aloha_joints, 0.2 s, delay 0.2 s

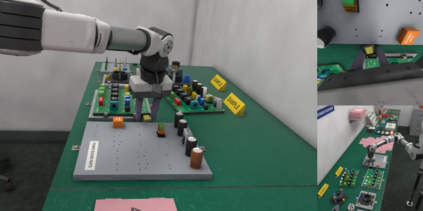R joints 59 93 -97 107 -78 75 -60, 706 -2 14, -6 22 -97, -96 -27 0, 38. Torso joints 548. Base. Camera 620 -818 342, 14 93 -34, 99 -12 7
[1.032, 1.631, -1.700, 1.875, -1.353, 1.314, -1.046, 0.34, 0.548, 0.000, 0.000, 0.000]

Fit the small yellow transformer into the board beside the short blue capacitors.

[1.036, 1.643, -1.687, 1.881, -1.343, 1.320, -1.037, 0.00, 0.549, 0.000, 0.000, 0.000]
